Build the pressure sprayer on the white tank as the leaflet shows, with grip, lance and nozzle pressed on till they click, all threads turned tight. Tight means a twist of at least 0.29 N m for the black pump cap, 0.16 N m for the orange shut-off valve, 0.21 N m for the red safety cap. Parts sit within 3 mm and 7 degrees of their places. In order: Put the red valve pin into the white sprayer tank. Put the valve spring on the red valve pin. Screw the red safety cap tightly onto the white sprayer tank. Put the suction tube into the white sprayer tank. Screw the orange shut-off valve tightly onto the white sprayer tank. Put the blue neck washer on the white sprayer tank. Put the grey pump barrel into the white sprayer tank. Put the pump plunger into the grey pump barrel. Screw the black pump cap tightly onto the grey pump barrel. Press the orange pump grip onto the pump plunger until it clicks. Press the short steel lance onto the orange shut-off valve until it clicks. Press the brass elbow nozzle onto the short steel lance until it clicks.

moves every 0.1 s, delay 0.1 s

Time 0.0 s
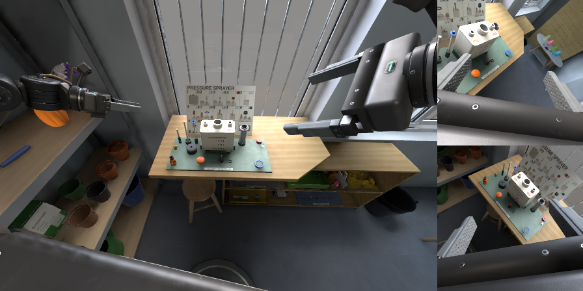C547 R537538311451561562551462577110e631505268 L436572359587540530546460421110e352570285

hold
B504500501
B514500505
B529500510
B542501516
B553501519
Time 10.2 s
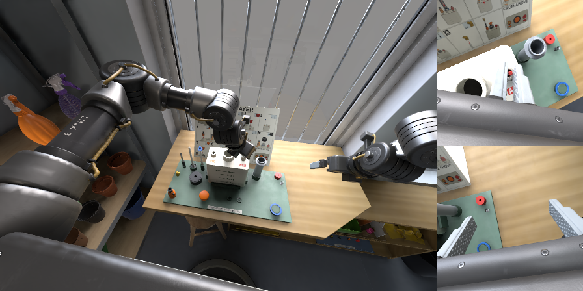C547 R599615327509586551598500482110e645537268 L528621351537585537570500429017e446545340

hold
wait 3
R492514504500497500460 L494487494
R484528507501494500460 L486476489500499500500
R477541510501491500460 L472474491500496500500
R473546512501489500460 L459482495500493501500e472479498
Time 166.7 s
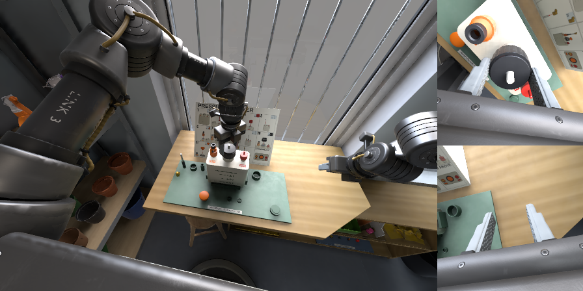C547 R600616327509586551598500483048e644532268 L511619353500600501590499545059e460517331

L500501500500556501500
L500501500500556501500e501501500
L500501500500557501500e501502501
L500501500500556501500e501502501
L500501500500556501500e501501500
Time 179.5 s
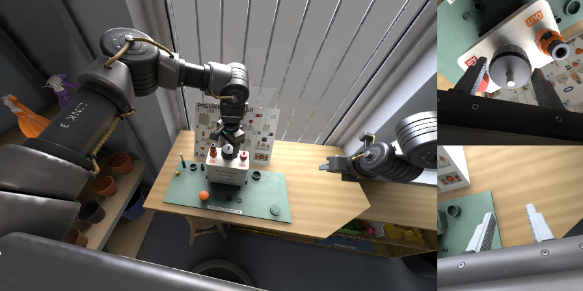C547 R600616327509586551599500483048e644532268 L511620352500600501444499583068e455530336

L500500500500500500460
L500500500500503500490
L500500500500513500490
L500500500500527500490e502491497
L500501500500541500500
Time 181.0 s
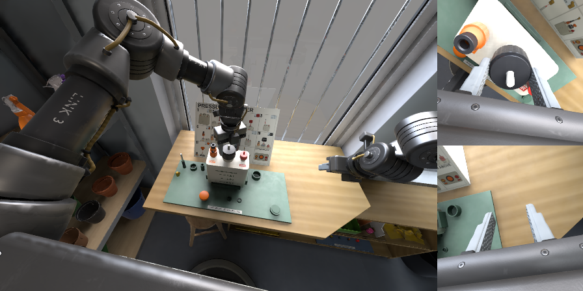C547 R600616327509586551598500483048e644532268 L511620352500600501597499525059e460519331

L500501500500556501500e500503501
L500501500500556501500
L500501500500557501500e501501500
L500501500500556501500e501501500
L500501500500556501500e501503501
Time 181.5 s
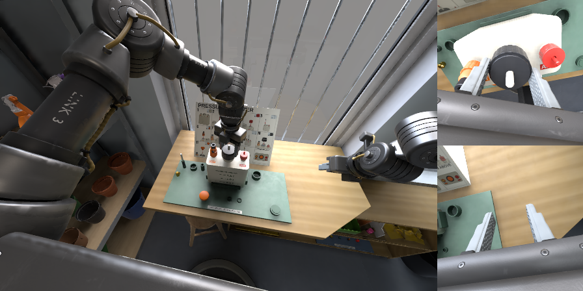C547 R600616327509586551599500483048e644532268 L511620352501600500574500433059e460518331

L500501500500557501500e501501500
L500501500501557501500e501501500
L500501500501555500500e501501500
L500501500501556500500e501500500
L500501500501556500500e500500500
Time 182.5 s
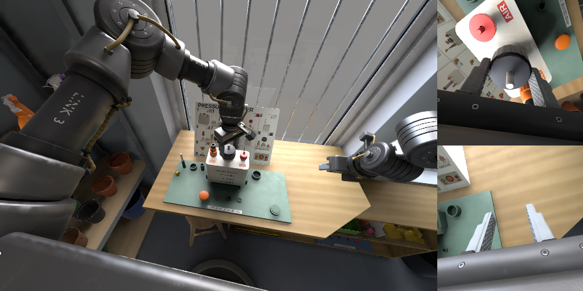C547 R600616327509586551599500483048e644531268 L511620352500600500415500447058e460518331

hold
hold
L500500500501500500510
hold
hold
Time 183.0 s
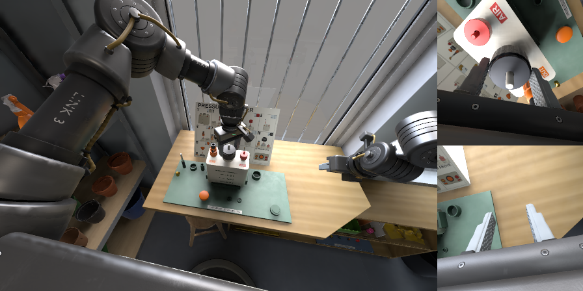C547 R600616327509586551599500483048e644531268 L511621352500600500411500454068e461518331

hold
L499500500500492499500
L499500500500480499500
L500500500500465500500
L500500500500453500500
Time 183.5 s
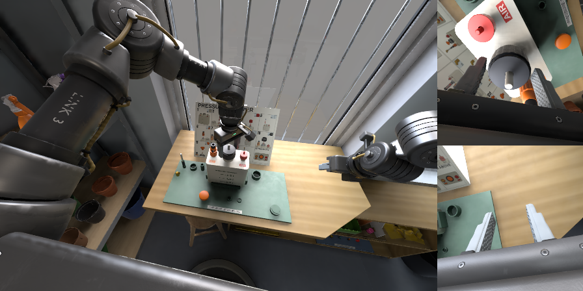C547 R600616327509586551599500483048e644531268 L511621352500600501421501439068e460519331

L500500500500447500500
L500500500500444500500
L500500500500444500500
L500500500500443499500
L500500500500444500500
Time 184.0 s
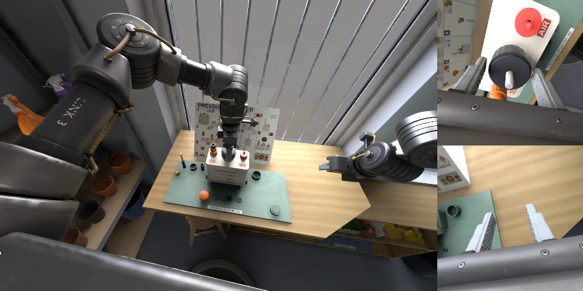C547 R600616327509586551599500483048e644531268 L511621352500600500504500400068e457525334

L500500499500444500500
L500500500500444500500
L500500500500444500500e499503501
L500500500500444500500
L500500499500444500500e501496499
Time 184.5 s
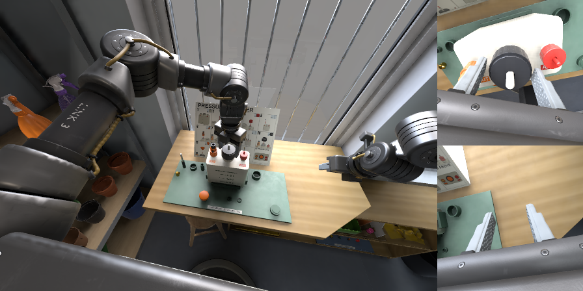C547 R600616327509586551599500483048e644531268 L511621352500600500586500448068e455531336

L499500499500444500500
L500499500500444500500e501496499
L500500500500443500500
L500500500500443500500e501497499
L500500500500443500500
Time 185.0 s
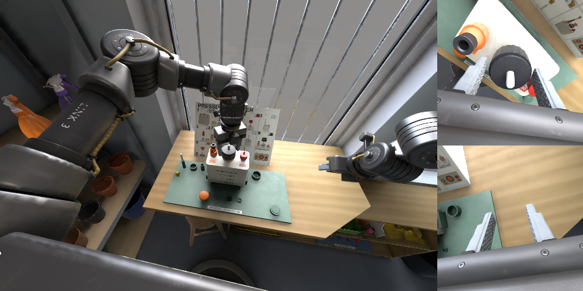C547 R600616327509586551598500483048e644532268 L511621352500600500590500543068e455531336

L500500500500444500500e501497499
L500500500500444500500
L499500500500443500500e501496499
L500500500500444500500
L500499499500444500500e501497499
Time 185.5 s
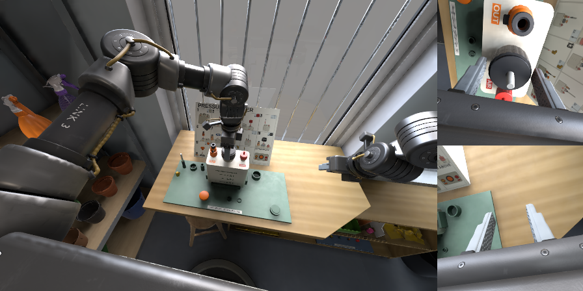C547 R600616327509586551599500483048e644532268 L511621352500600500513500599068e455531336

L500500499500449500500
L499500500500457500500e499500500
L500500500500470500500
L499500500500485500500
hold
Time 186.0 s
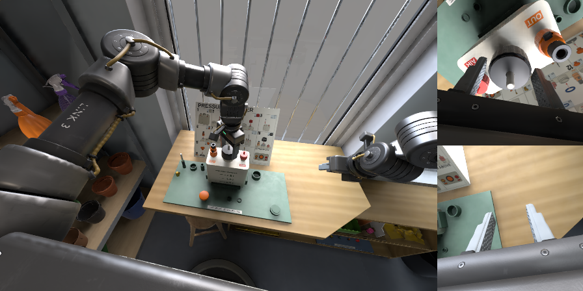C547 R600616327509586551599500483048e644532268 L511621352500600500443500582068e455531336

L500500500
hold
L500500500500501500460
L500500500500500500460
L500500500500500500460
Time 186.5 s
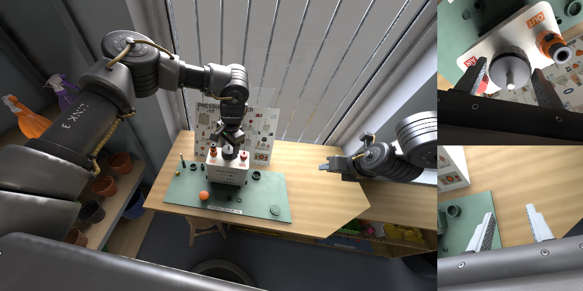C547 R600616327509586551599500483048e644532268 L511621352500600500443500582063e455531336

L500499500500500500460
L500499500500500500490
L500499500500500500490
L500500499500507500490
L500500499500519500500e501492498
L500500499500534500500
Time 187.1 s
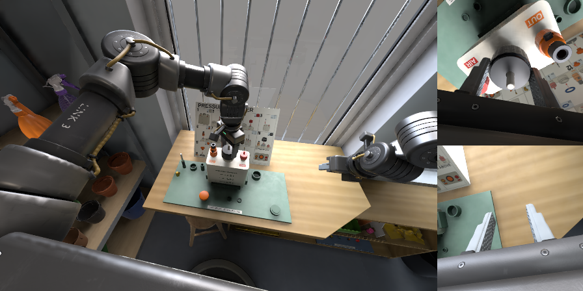C547 R600616327509586551599500483048e644532268 L511621352500600500448500585059e455531336

L500500499500546500500
L500500500500553500500
L500500500500555500500e505487495
L500500500500555500500
L500500499500555500500
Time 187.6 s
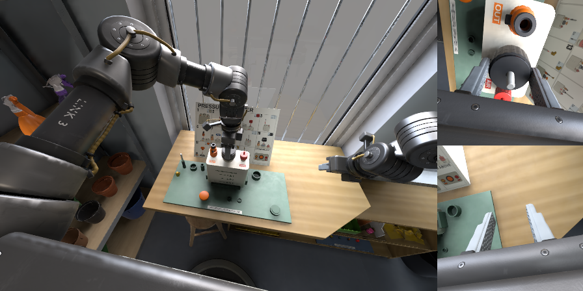C547 R600616327509586551598500483048e644532268 L511621352500600500529500596059e457526335

L500500499500556500500e507487494
L500500499500556501500
L500500499500555501500
L500500499500556501500e503495497
L500500500500555500500e500501500
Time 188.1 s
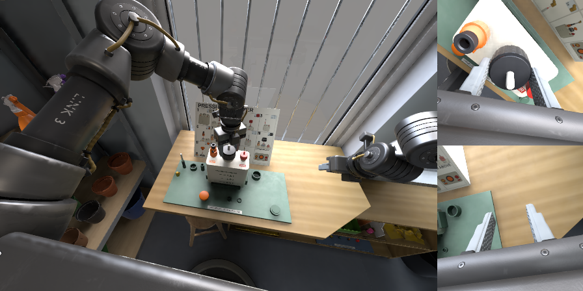C547 R600616327509586551598500483048e644532268 L511621352500600500595500530059e460520332

L499500500500555500500
L499500500500555500500e500500500
L500500500500555501500
L500500500500555501500e500502501
L500500500501555501500e500502501
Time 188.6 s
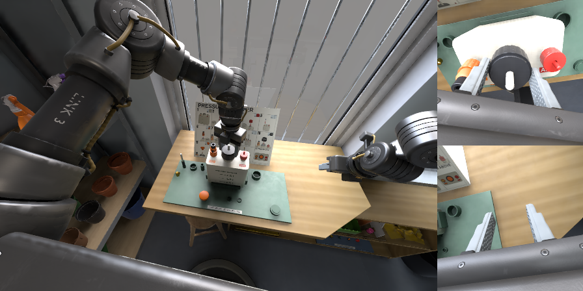C547 R600616327509586551599500483048e644531268 L511621352500600500578500438059e460519331

L499500500501555500500e499501501
L499500500500555500500e500500500
L500500500501551501500
L500500500501542501500e502497498
L500500500501531500500e500500500
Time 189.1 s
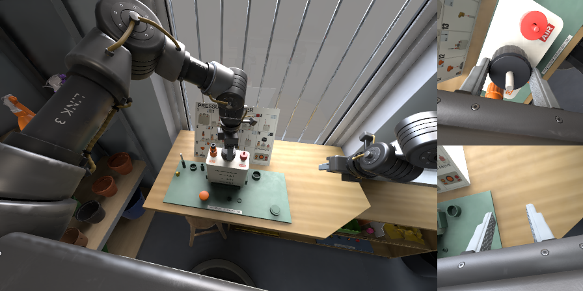C547 R600616327509586551598500483048e644532268 L511621352500600500497500400059e460519331

L500500500501520500500e497504502
L500500500500513500500
L500500500500510500500
L500500500501509500500
L499500500501509500500
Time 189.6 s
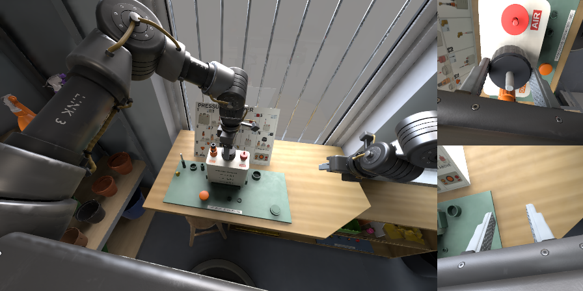C547 R600616327509586551599500483048e644531268 L511621352500600500467500406059e460520331

L499500500501510500500
L500500500500510500500
L500500500500510500500
L500500500500510500500e499501501
L500500500501510500500
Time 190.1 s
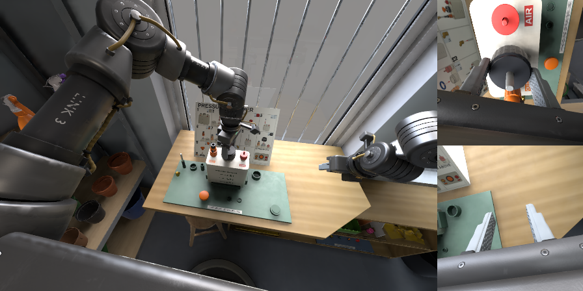C547 R600616327509586551599500483048e644531268 L511621352500600500451500413059e461519331

L500500500501509500500e497503502
L500500500500509500500
L500500500500510500500
L500500500500510500500
L499500500500510500500
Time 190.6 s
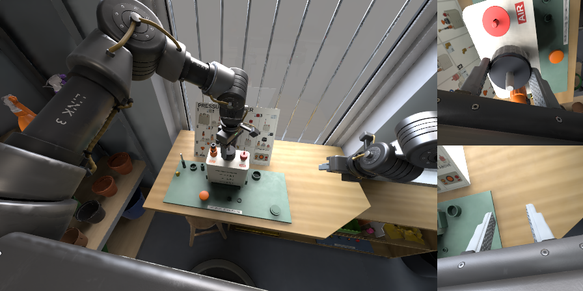C547 R600616327509586551599500483048e644532268 L511622352500600500437500422059e461520331

L499500500500509500500
hold
L500500500500499500500
hold
hold
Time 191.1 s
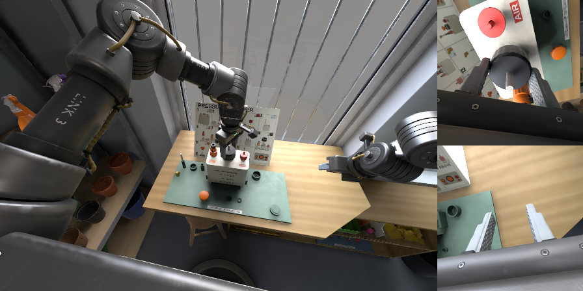C547 R600616327509586551599500483048e644532268 L511622352500600500432500426059e461519331

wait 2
L499500500500500500510
L499500500500500500509
hold
L500500500
L500498500
L500487500
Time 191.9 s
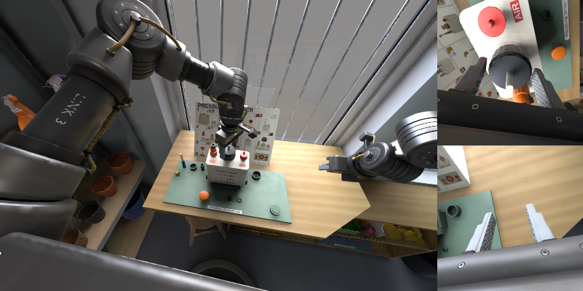C547 R600616327509586551599500483048e644532268 L511622352500600500432500426068e461519331

L500473500500499500492
L500464499499497499500
L499464497499494498500
L490472488498486496500
L479484477497479494500
